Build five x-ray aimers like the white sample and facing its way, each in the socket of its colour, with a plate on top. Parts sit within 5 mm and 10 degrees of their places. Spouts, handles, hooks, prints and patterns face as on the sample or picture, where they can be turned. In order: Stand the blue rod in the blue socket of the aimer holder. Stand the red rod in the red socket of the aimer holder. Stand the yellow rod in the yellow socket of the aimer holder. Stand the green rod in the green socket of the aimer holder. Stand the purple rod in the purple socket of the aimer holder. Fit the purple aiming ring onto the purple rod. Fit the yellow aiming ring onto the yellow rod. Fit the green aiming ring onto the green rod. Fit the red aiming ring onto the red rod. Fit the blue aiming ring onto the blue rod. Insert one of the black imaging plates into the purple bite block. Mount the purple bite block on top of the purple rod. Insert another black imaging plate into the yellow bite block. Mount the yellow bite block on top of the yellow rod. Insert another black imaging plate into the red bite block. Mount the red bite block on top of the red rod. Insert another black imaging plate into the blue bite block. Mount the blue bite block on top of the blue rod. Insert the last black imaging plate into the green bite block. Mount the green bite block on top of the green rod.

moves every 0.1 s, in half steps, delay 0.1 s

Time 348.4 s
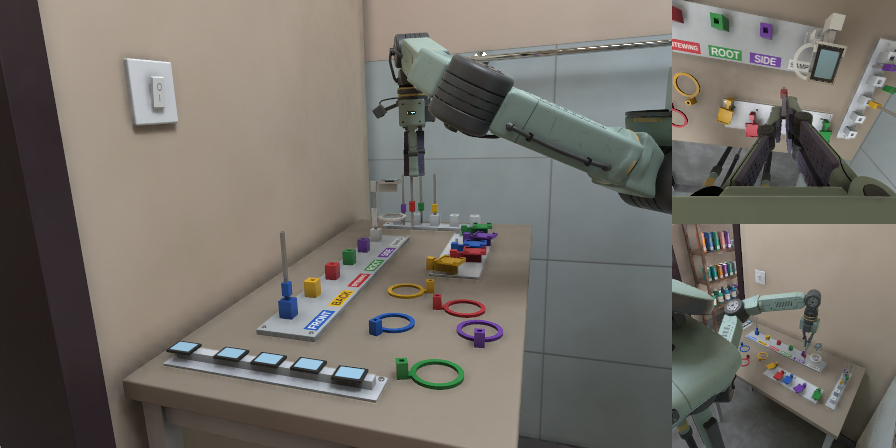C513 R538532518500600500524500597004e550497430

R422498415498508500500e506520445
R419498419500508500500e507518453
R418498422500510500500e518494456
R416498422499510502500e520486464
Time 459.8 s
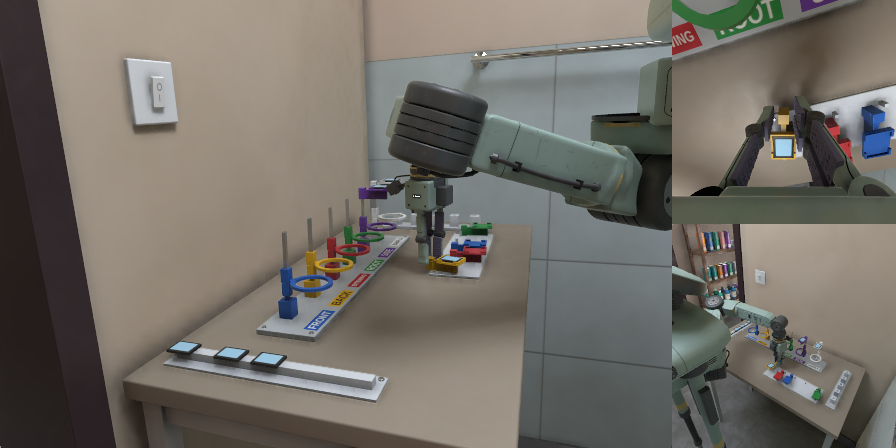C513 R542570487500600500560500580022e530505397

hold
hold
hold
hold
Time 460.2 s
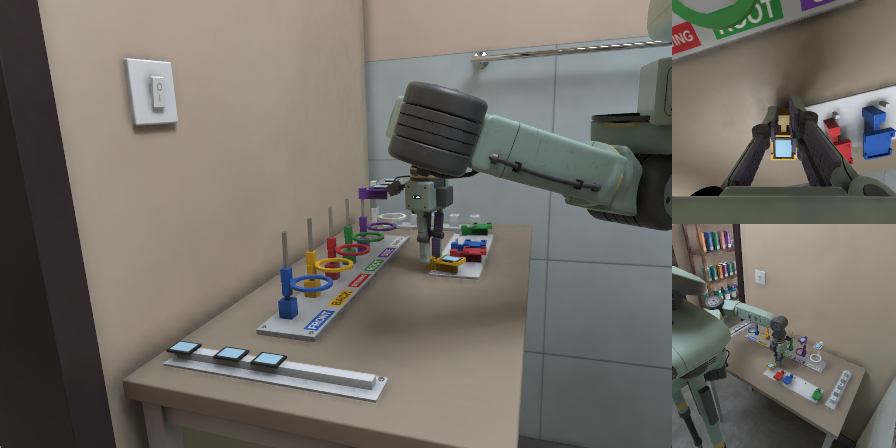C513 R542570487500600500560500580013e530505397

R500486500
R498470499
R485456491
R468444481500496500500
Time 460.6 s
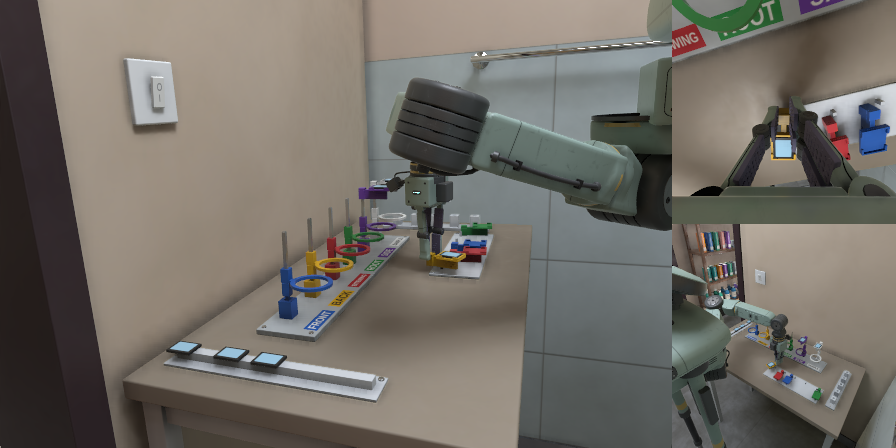C513 R542566487500600500560500580013e531503396

R446442468498492500500
R428446461498490500500e518496466
R418448455500488500500
R418450455500488500500
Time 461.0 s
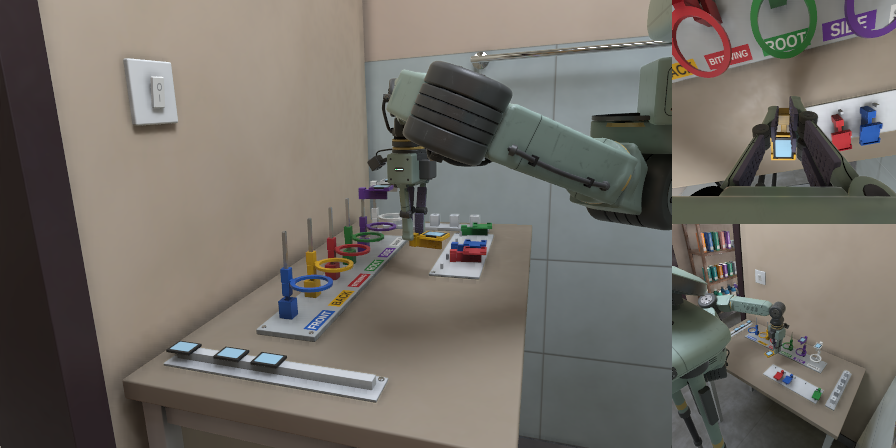C513 R529553479500600500555500584013e535502389

R418450455498488500500
R416450453498488500500
R418450455498488500500
R418450455498488500500
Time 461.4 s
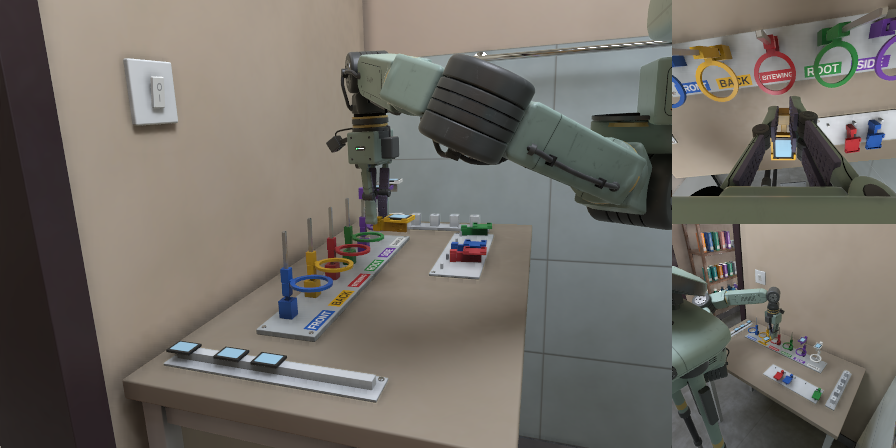C513 R511542469501600500547500588013e538499385

R421454456499488502500
R423458458500488502500
R433464464500492502500
R445472471498494500500
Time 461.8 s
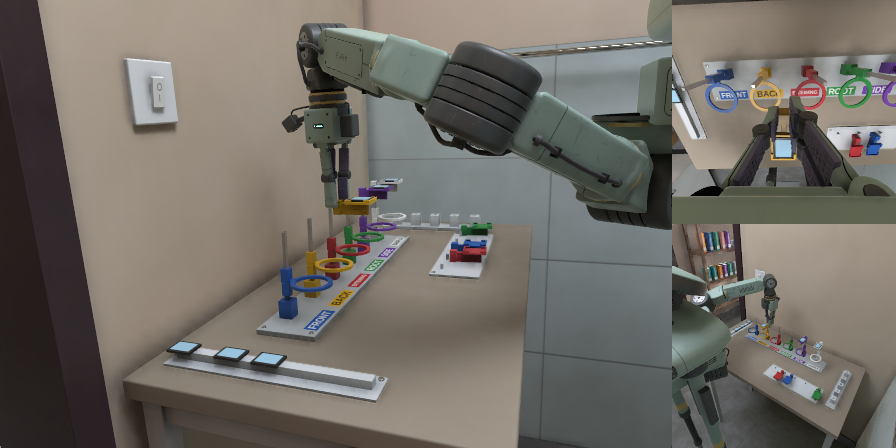C513 R494532460501600500539499592013e539497386

R464488482
R479500491
R491506496
R500508498
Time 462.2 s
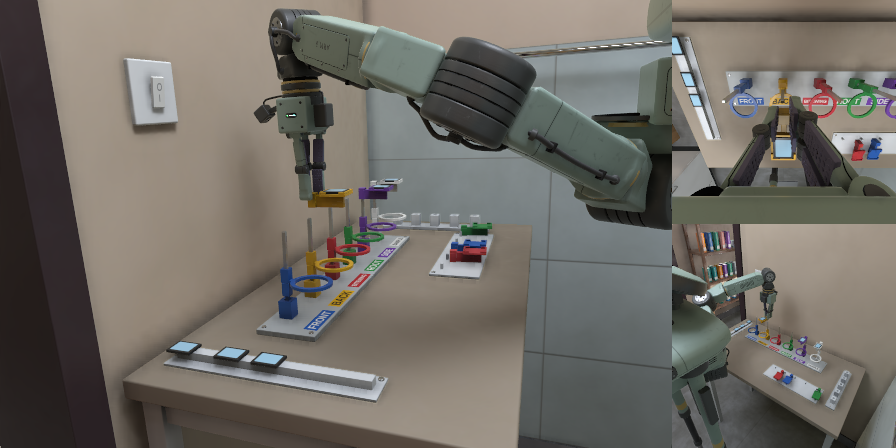C513 R487530456501600499537500593013e538497388

hold
hold
hold
R494506501500496500500
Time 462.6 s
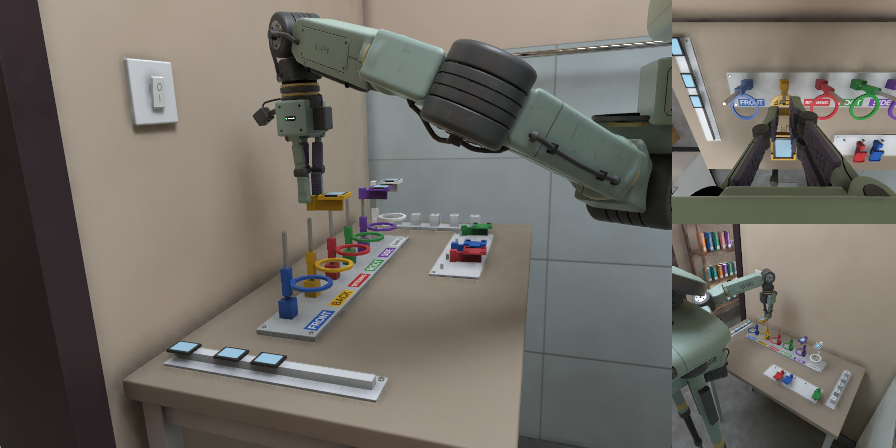C513 R487531456501600499537500593013e538497387

R490514502500494500500
R490516502
R494516501
R498516500
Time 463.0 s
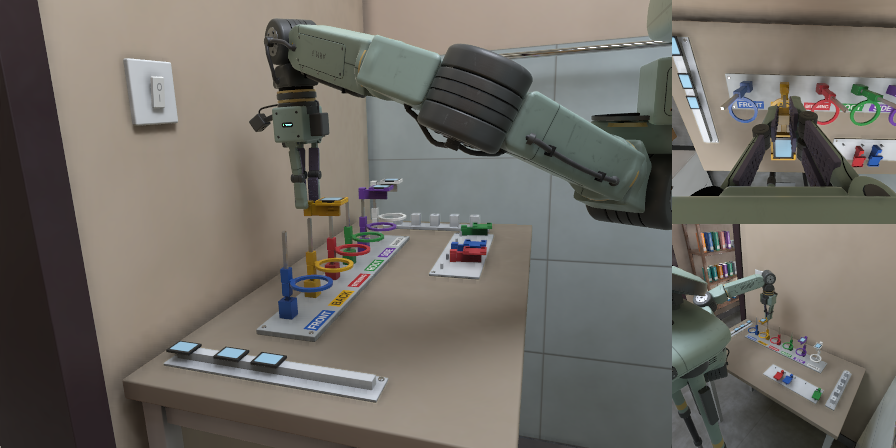C513 R486534456501600499535500594013e538498388

R500516500
R498518500
R498522500
R498528500
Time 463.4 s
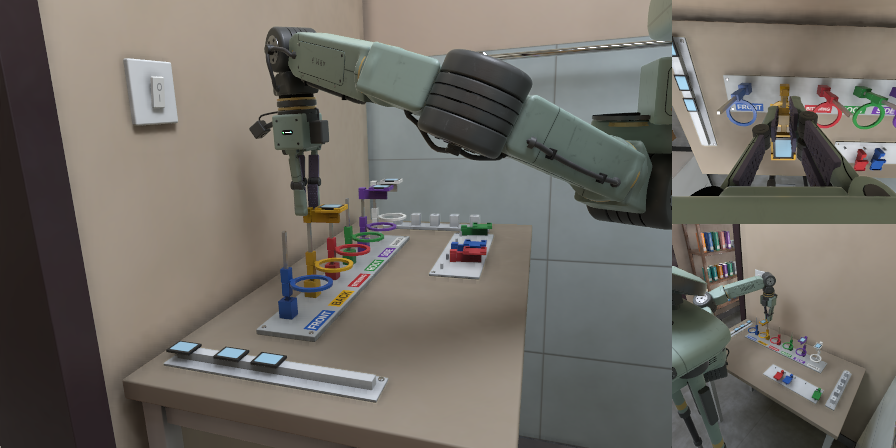C513 R486537457500600499535500594013e537500387

R498530500
R500528500
R500526500
R498528499
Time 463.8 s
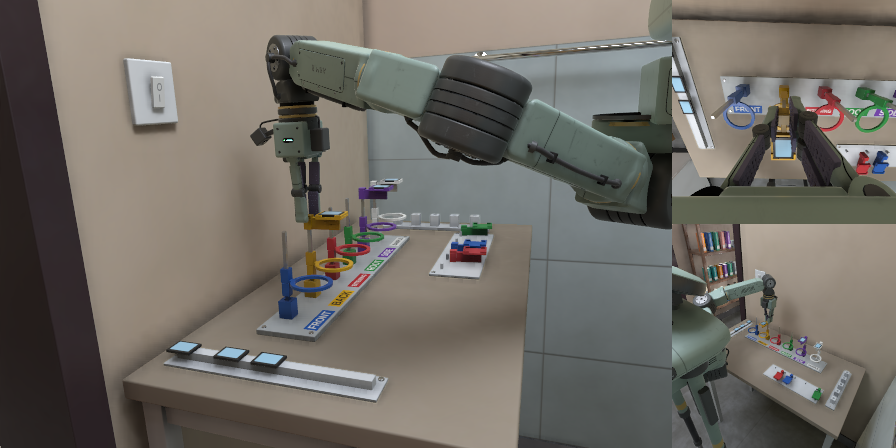C513 R486539457500600500535500594013e537501386

hold
R498528499
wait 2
R498520499
R498512499
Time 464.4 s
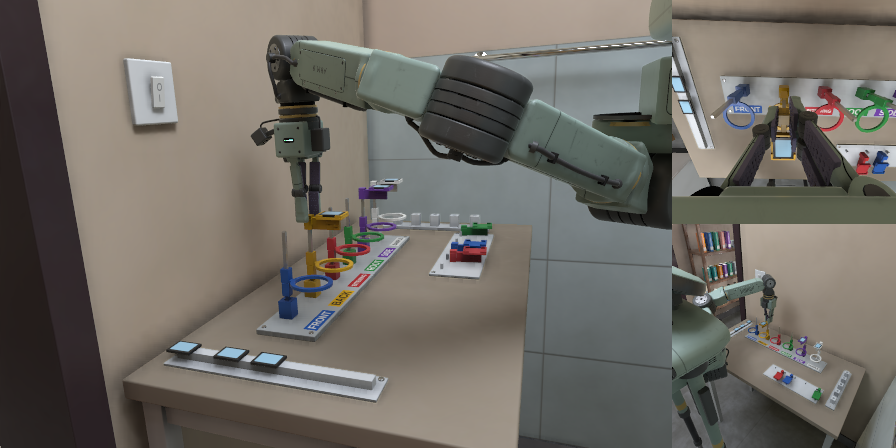C513 R486539457500600500535500594013e537501386

R498506499
R498502500500500500515
hold
R500502500
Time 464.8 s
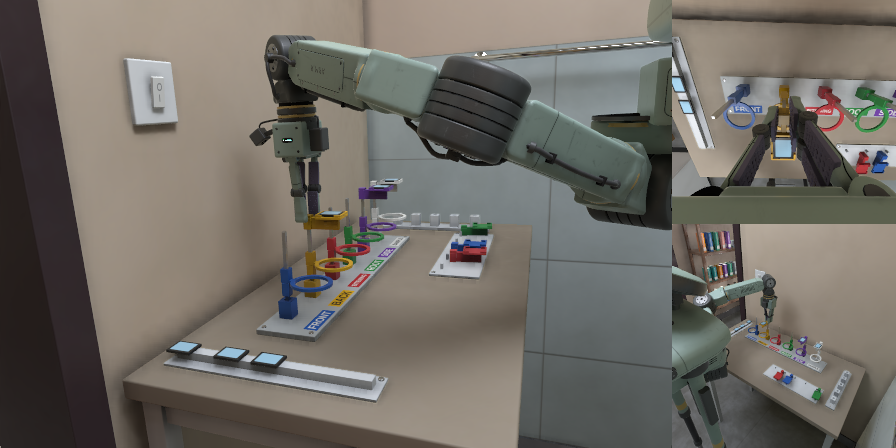C513 R485539457501600500535500594017e537501387

hold
hold
hold
R500496500
R500484500
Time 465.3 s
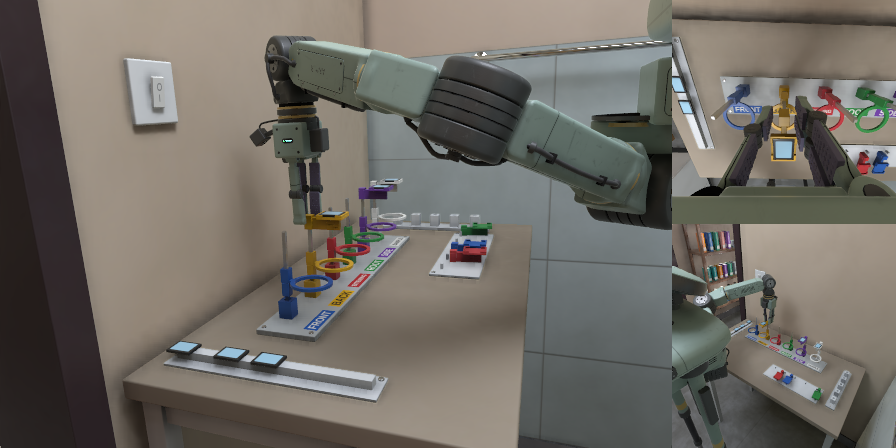C513 R485539457501600500535500594028e537501386

R501472496500500500515
R504464476
R508464450
R511478421
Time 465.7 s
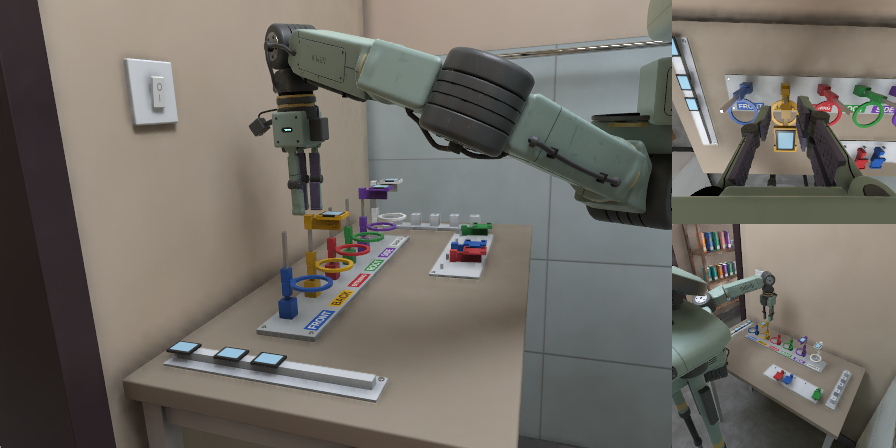C513 R486533453500600500535500594040e540498384

R512498400
R504518394
R496530396500502500500
R489542402e545514449
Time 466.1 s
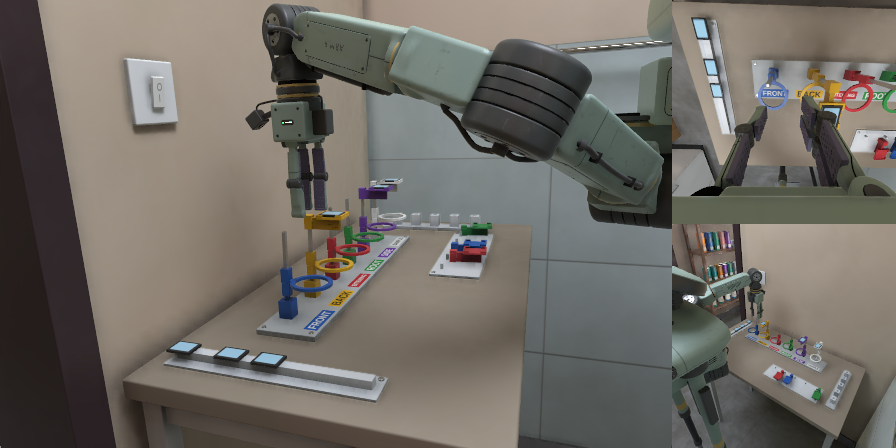C513 R488533435500600500535500594043e548500373

R482552406e539512459
R475562411
R471568419500502500500
R467570428
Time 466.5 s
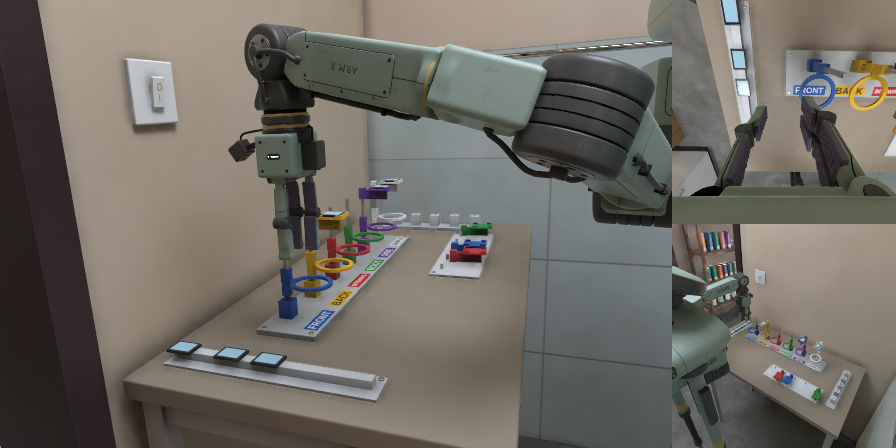C513 R483546412500600500536499593043e556507362

R469570434
R472562447
R477552458
R485536475
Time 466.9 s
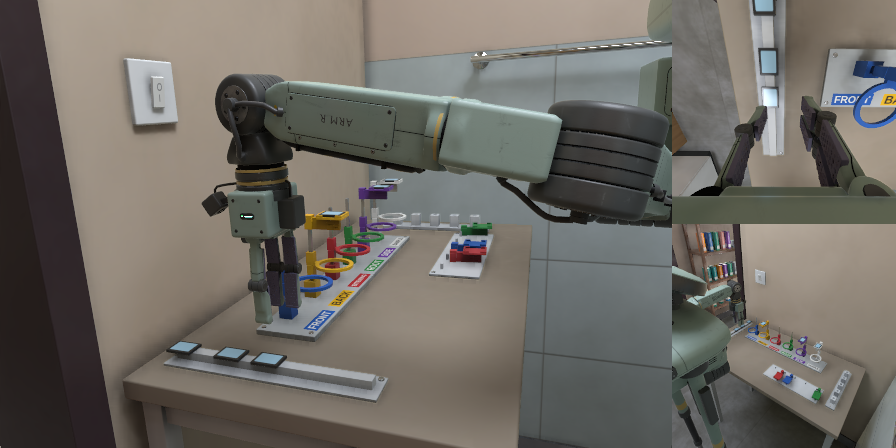C513 R477560399501600501537499593043e557514360

R495524487
R499514494
R501508498
R502504500
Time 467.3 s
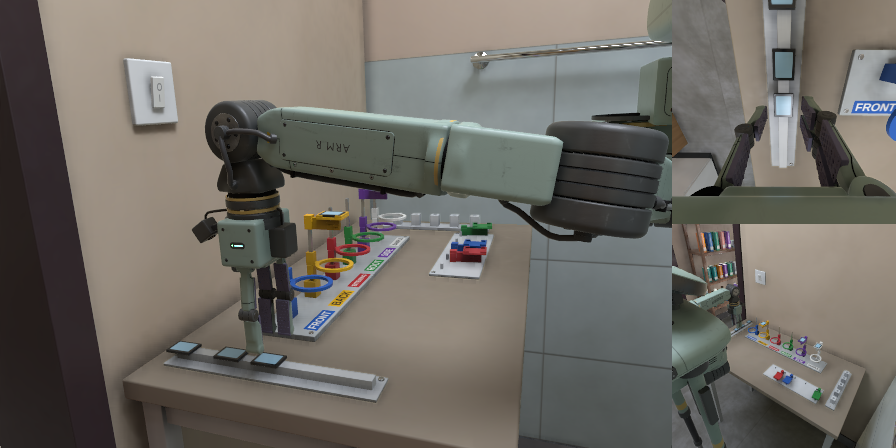C513 R475565396500600500537500593043e557516359

hold
hold
R500512500
R500524500
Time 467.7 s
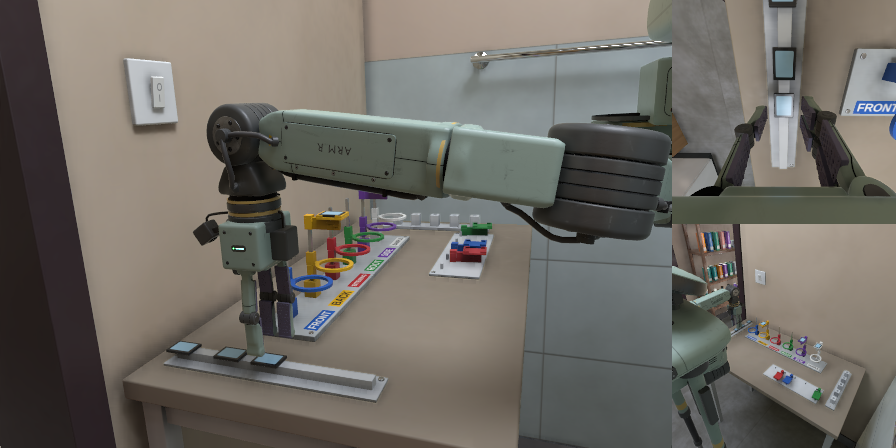C513 R476566396500600500537500593043e557517359

R500526500
R500520500
R500512500
R500506500
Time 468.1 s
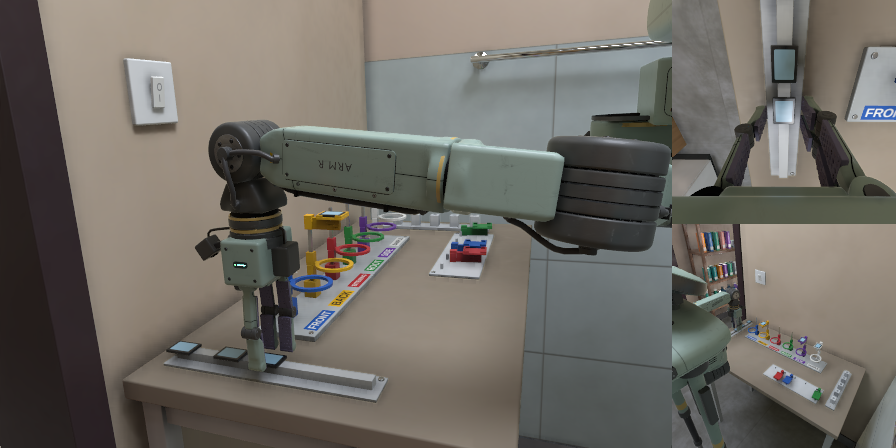C513 R476570396500600500537500593043e557519358

hold
R500500500500500500482
hold
hold
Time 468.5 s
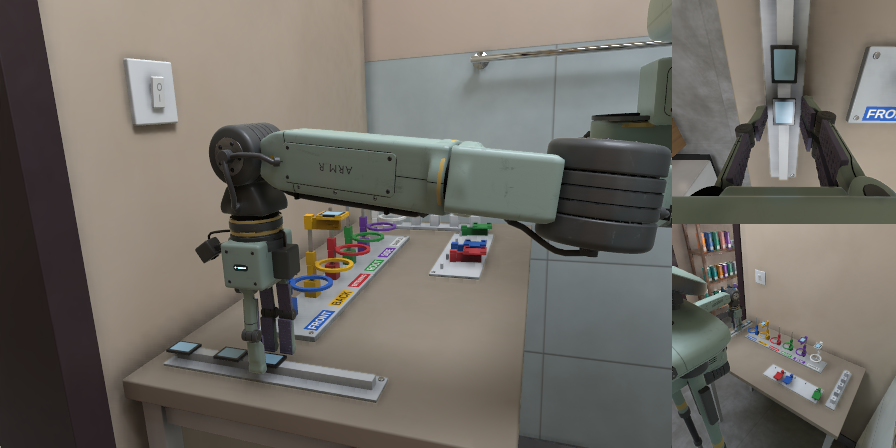C513 R476571396500600500537500593037e557519358

hold
hold
hold
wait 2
R500486500
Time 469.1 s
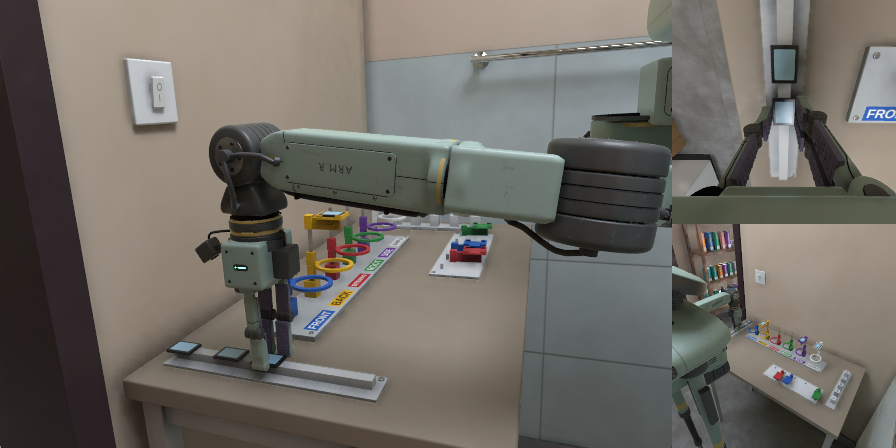C513 R476571396500600500537500593028e557519358

R503472503
R523466519
R548470535
R570480548
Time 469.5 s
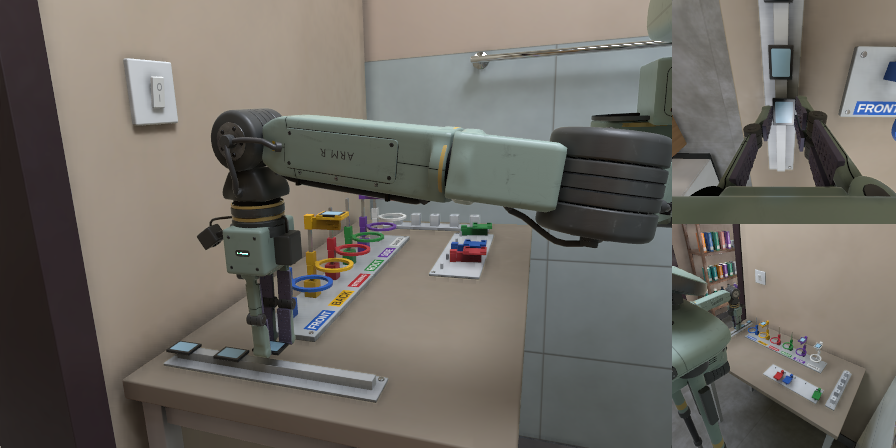C513 R479565399500600500537500593028e560516357

R585486557
R590492562500498498500
R587494566
R584496569501498498500
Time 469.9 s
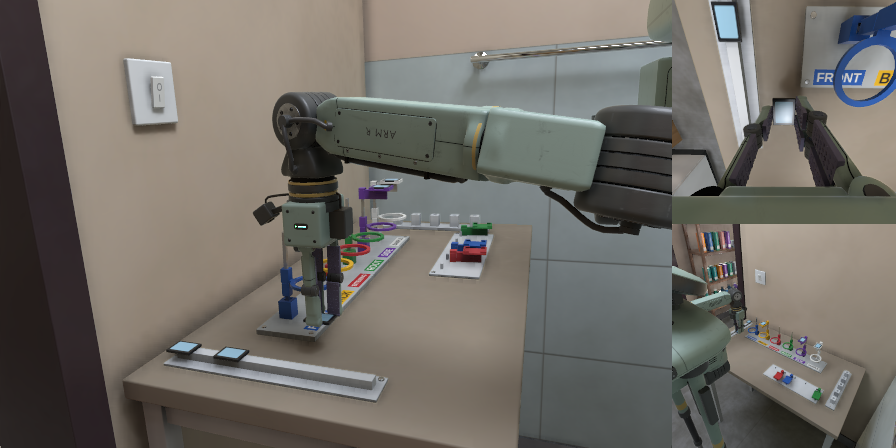C513 R495562409499600499536501593028e565513354

R584496571
R580498572
R578498577502498500500e490492509
R574498580
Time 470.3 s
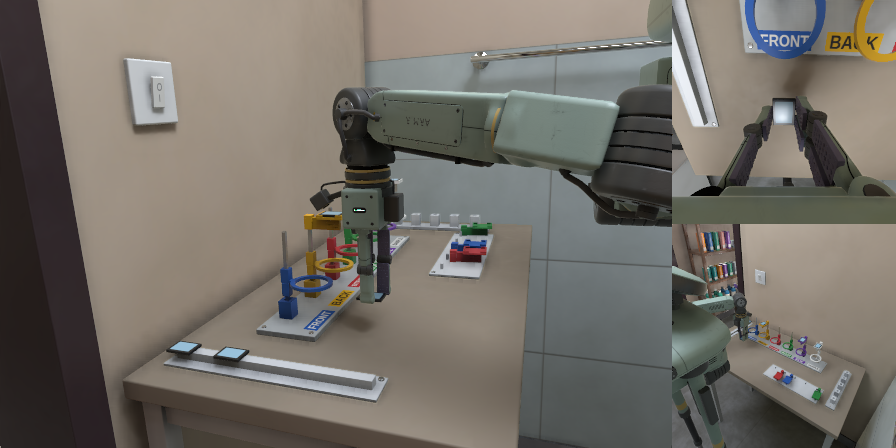C513 R515561426499600499535501594028e567510354

R573498583501498498500
R572498587
R570500587
R566500588502498500500
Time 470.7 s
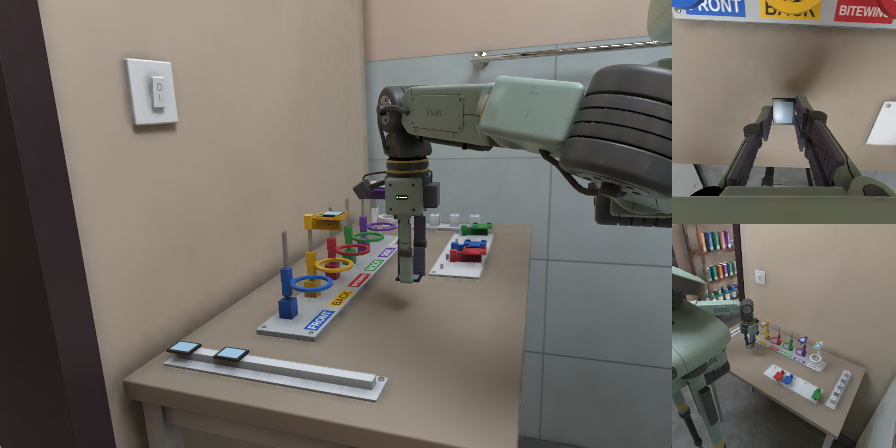C513 R530561444500600499534501594028e560504361

R565500591e441474559
R567500592e423498569
R564500589501498498500e425500577
R564500589e424500592
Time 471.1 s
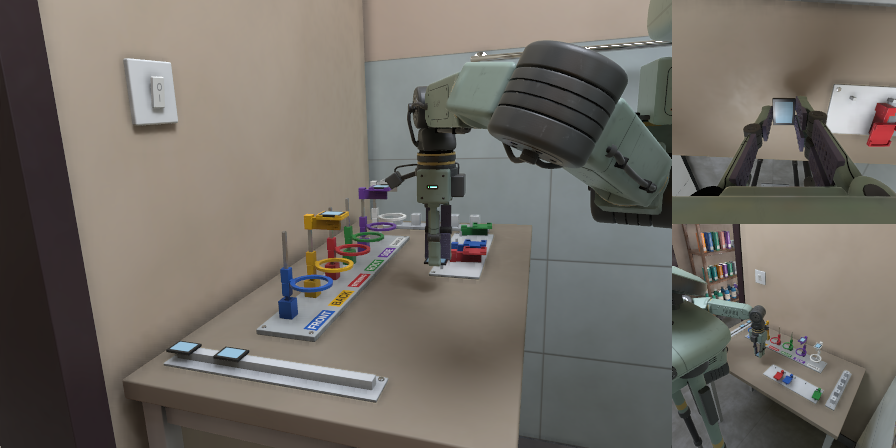C513 R545561463499600499533501594028e545501376

R567500590e427500603
R564500587502498500500e431510611
R561500584e441512614
R549502570e463498596
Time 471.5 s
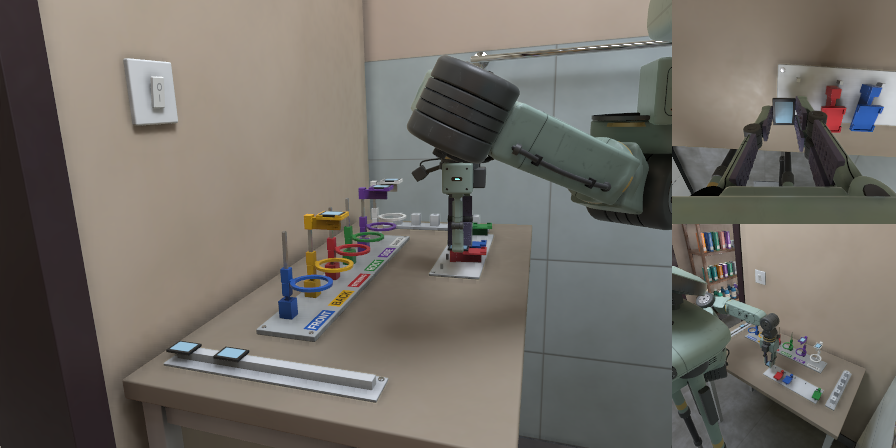C513 R559561482500600499531501595028e530501399

R542504557e479488578
R528504536e487498553
R516506521e488514532
R508508508e488524518
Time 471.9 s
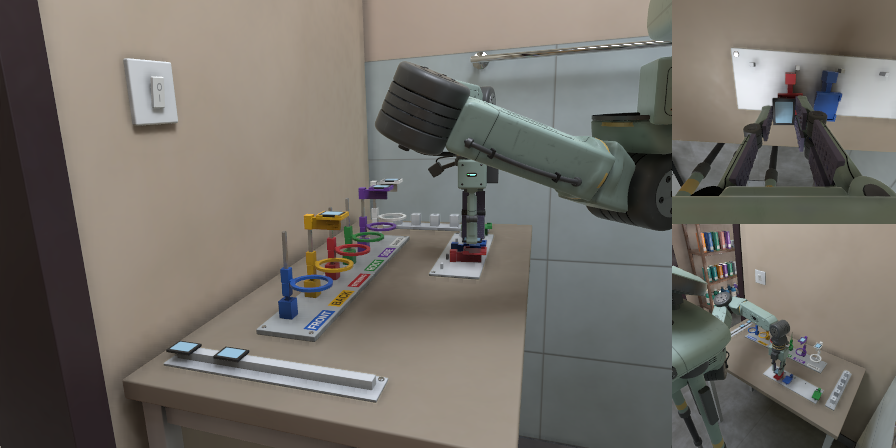C513 R567562493500600500531500595028e526501412

R505506503e488526509
R502504500e495516503
Re498506500
hold
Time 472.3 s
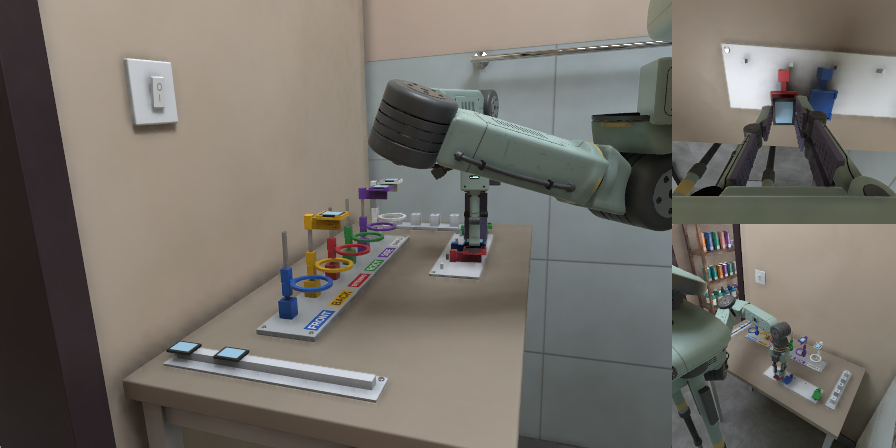C513 R567563493500600500531500595028e525504414

hold
R498508500
R498516500500498500500
R500514500
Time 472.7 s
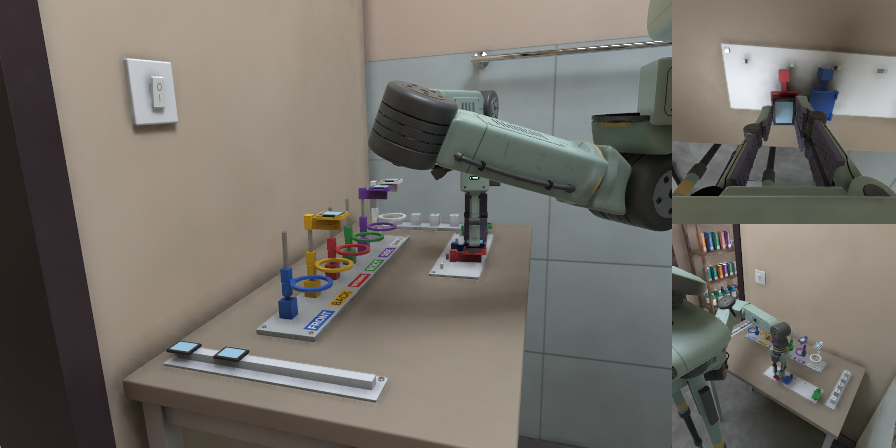C513 R567564493500600500531500595028e525505414

R502508500
R502504500
hold
hold
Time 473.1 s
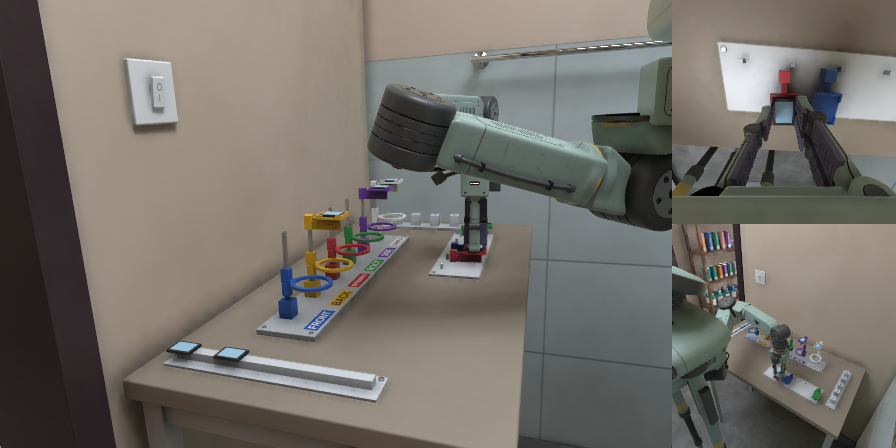C513 R567566493500600500530500595028e525505414

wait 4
R500500500500500500510
R500500500500500500506
hold
hold
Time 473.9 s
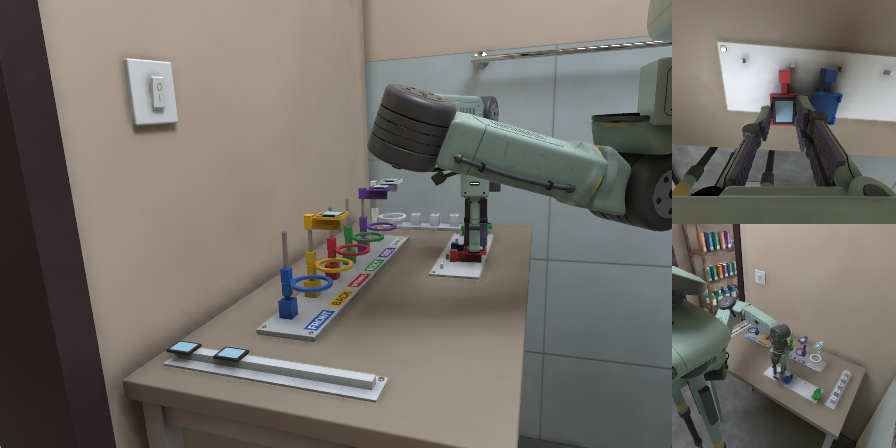C513 R567566493500600500530500595035e525505414

R500496500
R500492500
R500492500
hold
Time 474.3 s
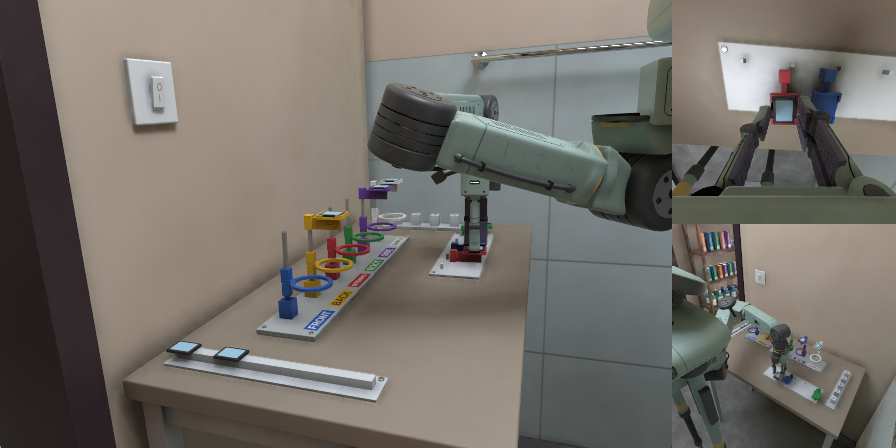C513 R567565493500600500530500595034e525505414

hold
R500500500
hold
R500500500500500500479
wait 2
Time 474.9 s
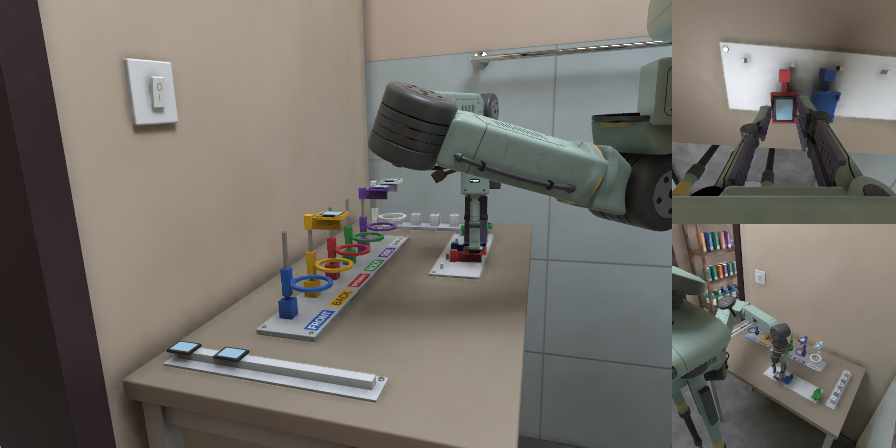C513 R567565493500600500530500595029e525505414

hold
hold
hold
R500504500
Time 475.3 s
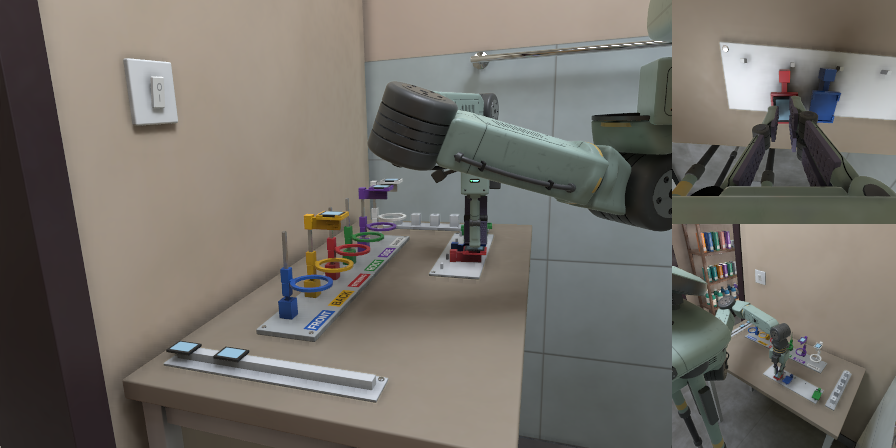C513 R567565493500600500530500595013e525505414

R500512500
R502516500
R502518500
R500516498
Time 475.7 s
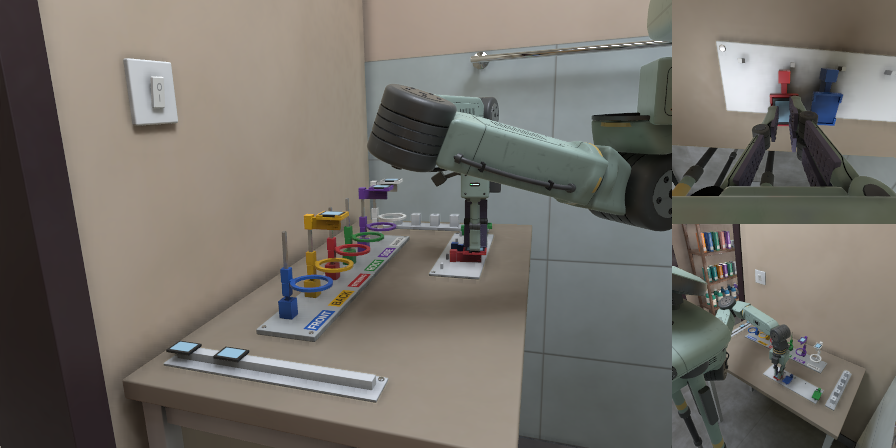C513 R567566493500600500530500595013e525505414

hold
hold
R500504500
R498492500498500500514
R486480503
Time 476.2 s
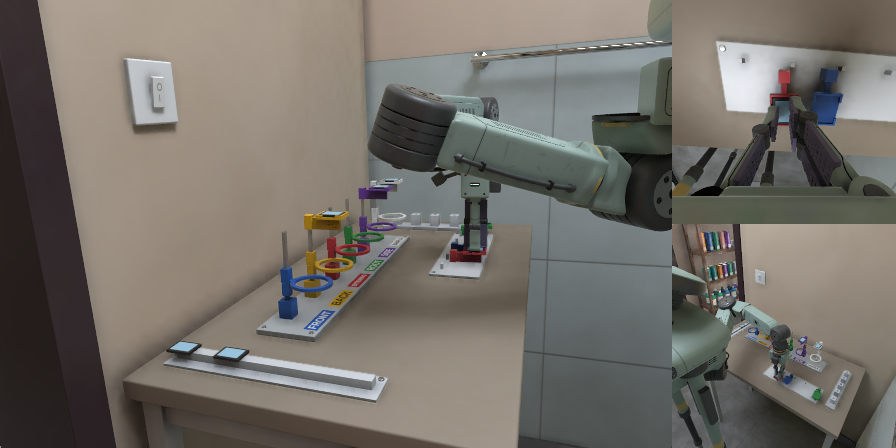C513 R567566494500600500530500595013e525505414

R473474507
R458482513
R449494517
R458500515
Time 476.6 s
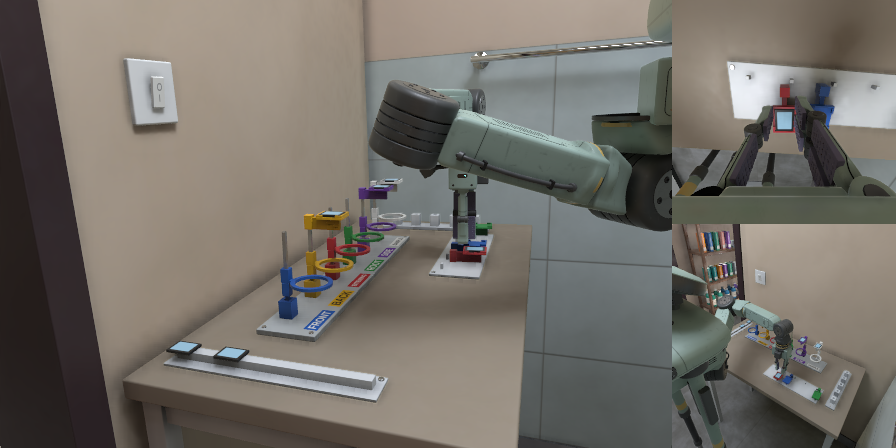C513 R559562496500600500530500595027e525505413

R475502508
R488504503
R498504500
hold
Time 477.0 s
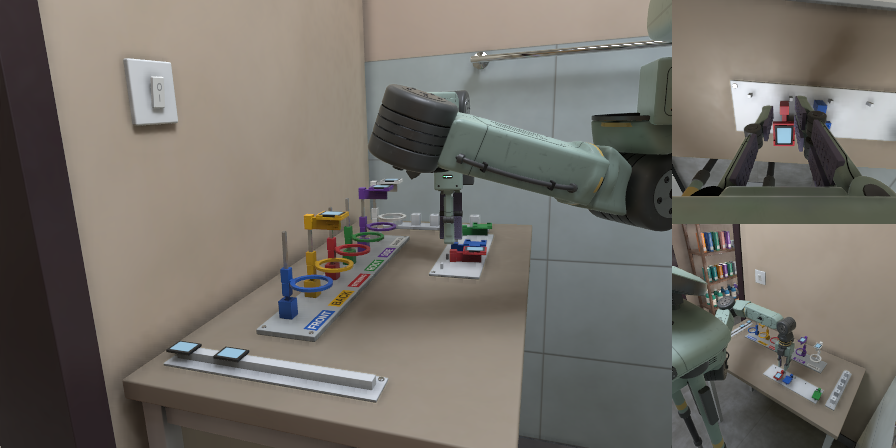C513 R556563497500600500530500595027e525506413

hold
hold
R500516500e494518500
R500530500e492524500
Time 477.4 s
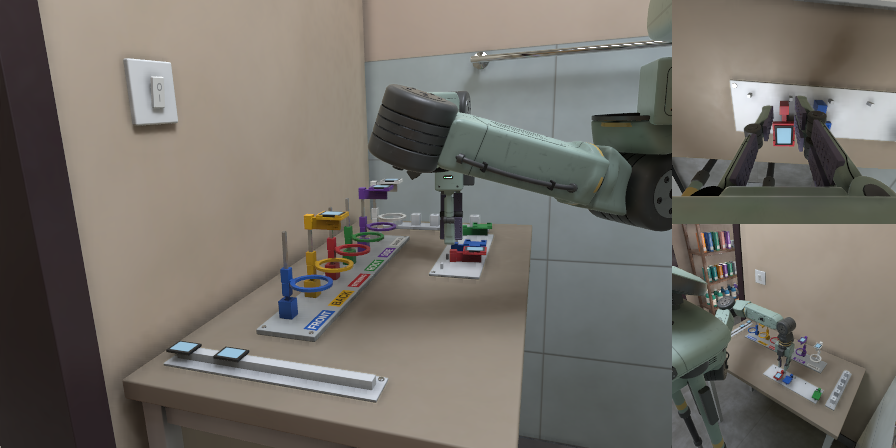C513 R556564497500600500530500595028e524507413

R502532500e494518500
R502526500500500500473e498508499
R500516500
R498508500
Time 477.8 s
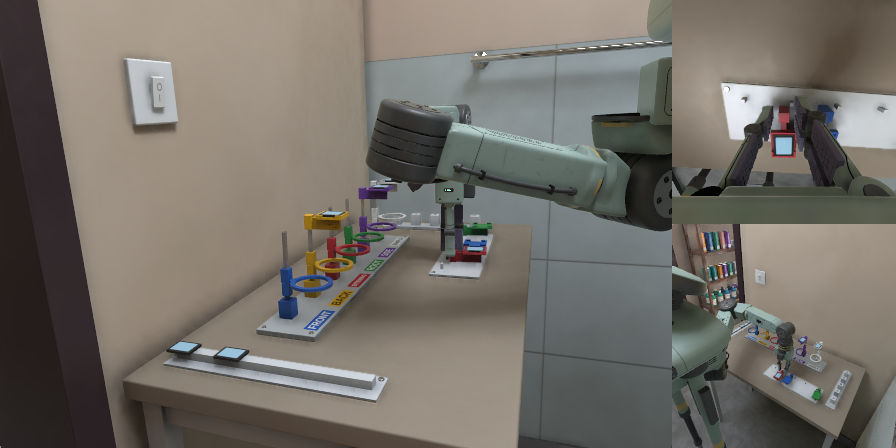C513 R556570497500600500530500595027e524509413

hold
hold
hold
hold
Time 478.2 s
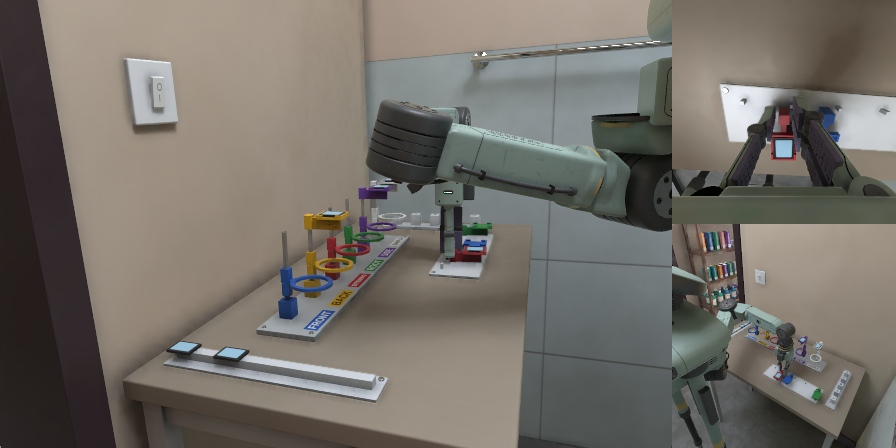C513 R556570497500600500530500595014e524510413

hold
hold
R500486500
R498470499
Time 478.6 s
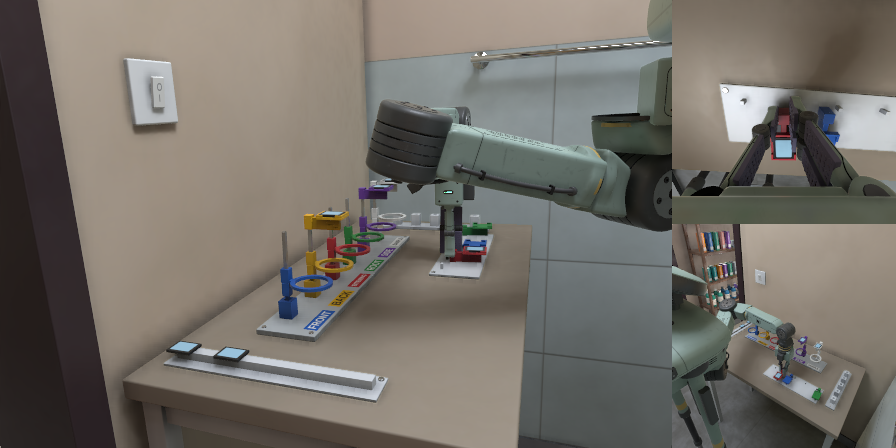C513 R556569497500600500530500595013e524509413

R484454494
R466444488500502500500
R441442480
R423446474500502500500
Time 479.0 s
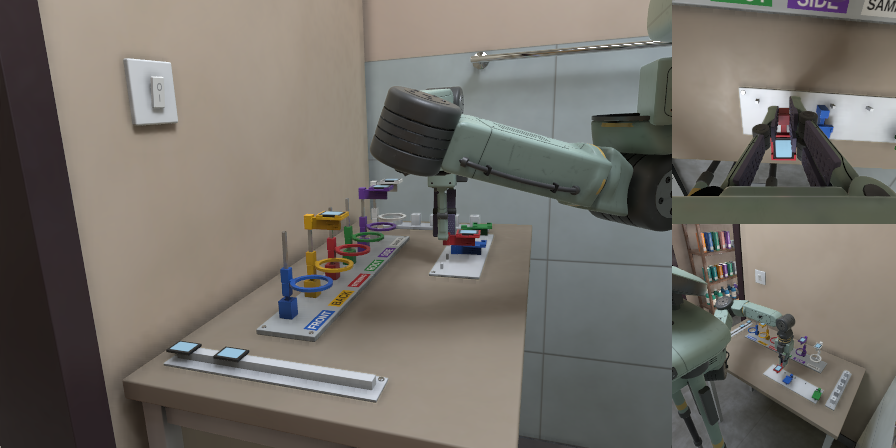C513 R548558495500600500531500595013e526506408

R412448471500504498500
R410450469
R410452469498504500500
R412450471
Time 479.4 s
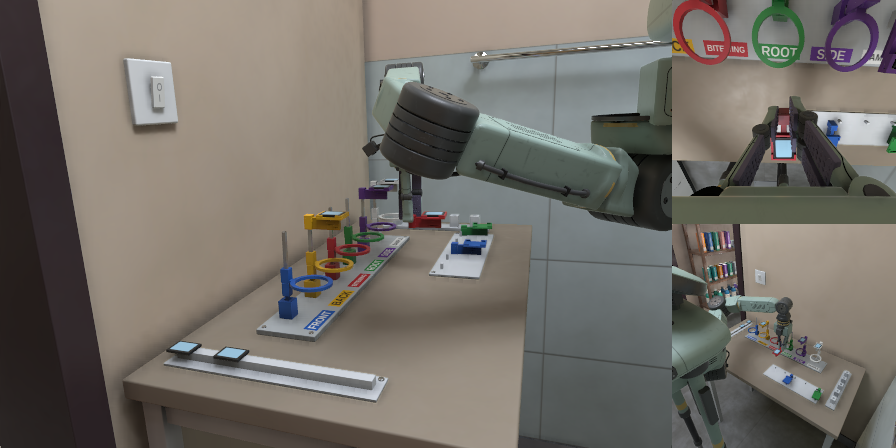C513 R529547488501600500534499594013e529506400

R410450471499502502500e517468485
R408450470499504502500e518462489
R414454472
R415456474500502502500
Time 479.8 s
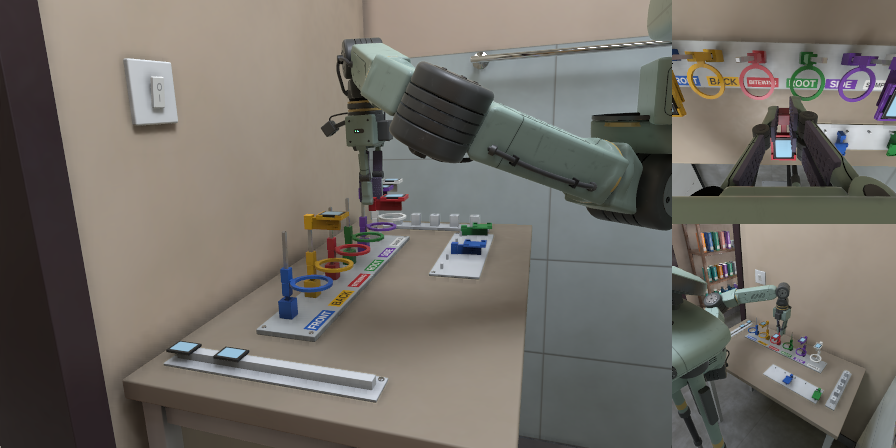C513 R510536482501600500536500593013e531500398

R428464477500502502500
R444474481
R462490489
R478502495
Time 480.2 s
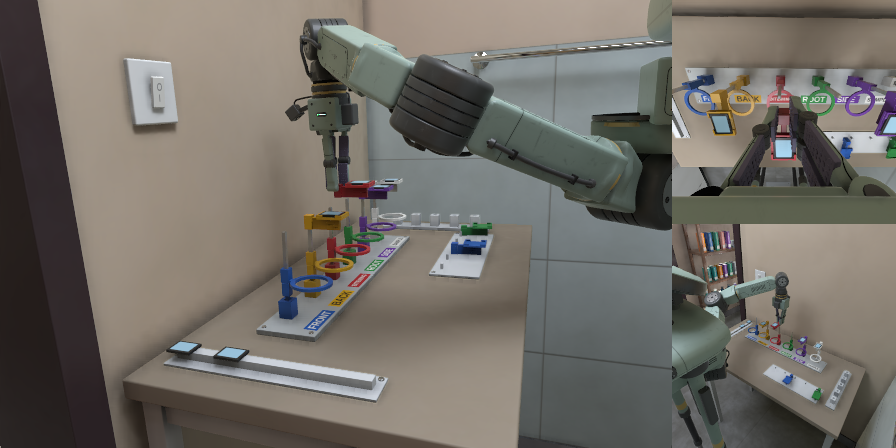C513 R498530478501600500537500593013e531499399

R491506498
R500506498
hold
R500502500
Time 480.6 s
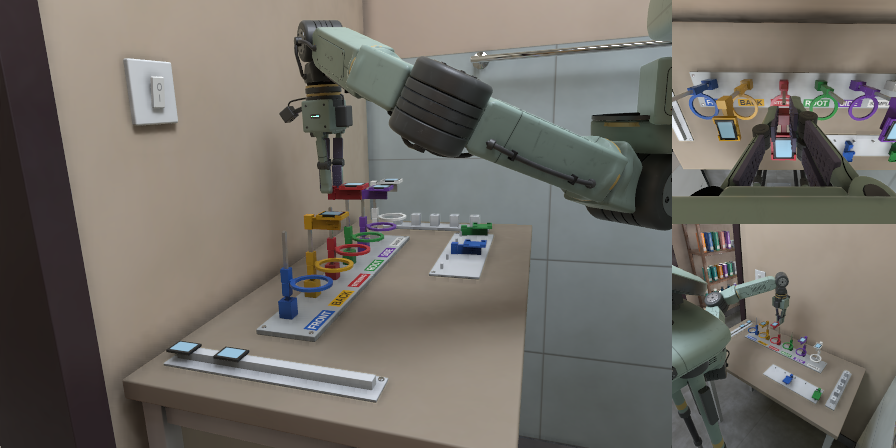C513 R496531477500600500537500593013e531499400

hold
hold
R495506503
R491514504
R493516504
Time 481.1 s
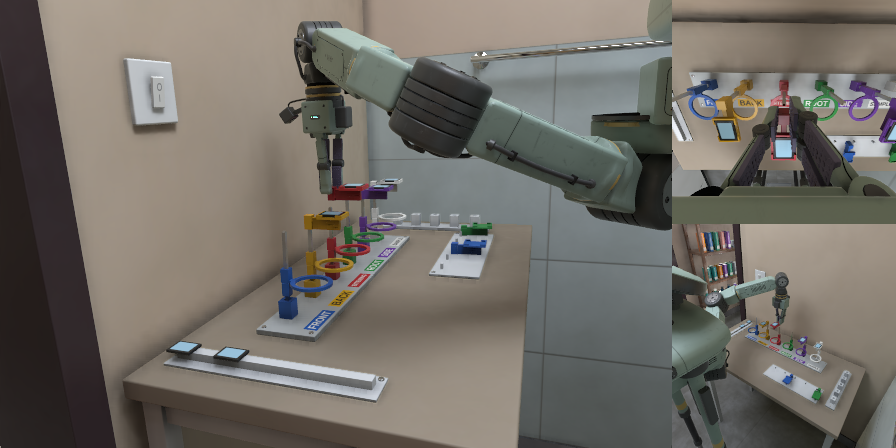C513 R495532478500600500537500593013e530500400

R496514501
R498514500
R498516500
R498520500
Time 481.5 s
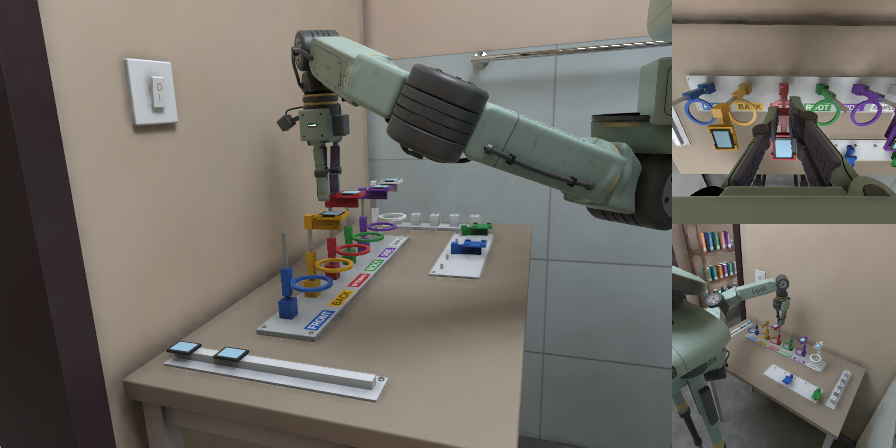C513 R494535478500600500537500593013e530502400

R498522500
R496528501
R496532501
R498530500
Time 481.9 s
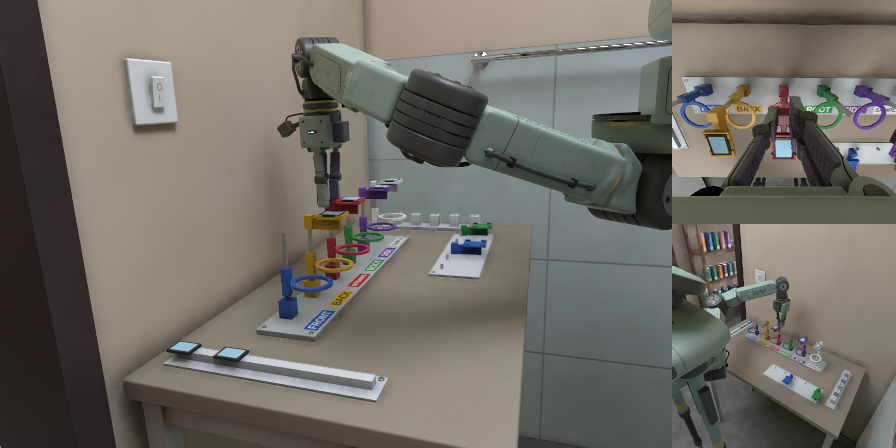C513 R494539478500600500537500593013e530503399

R500526500
R500528500
hold
hold
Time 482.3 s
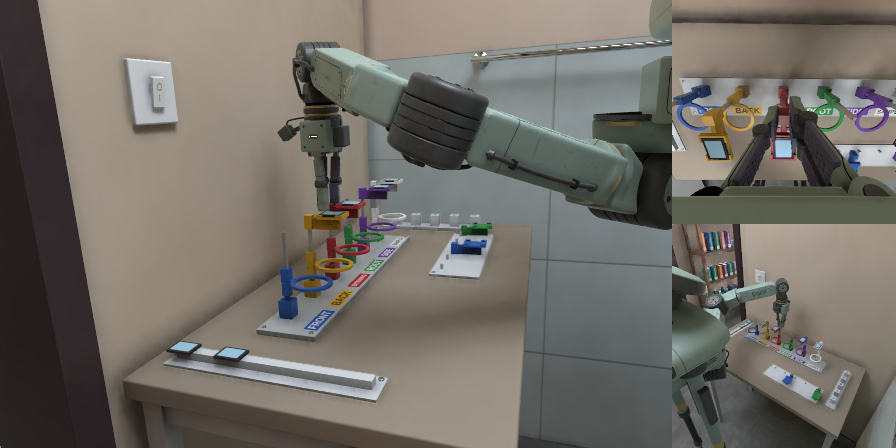C513 R494539478500600500537500593013e530503399

R498520499
R498514499
R498508500
R498502500500500498515
hold
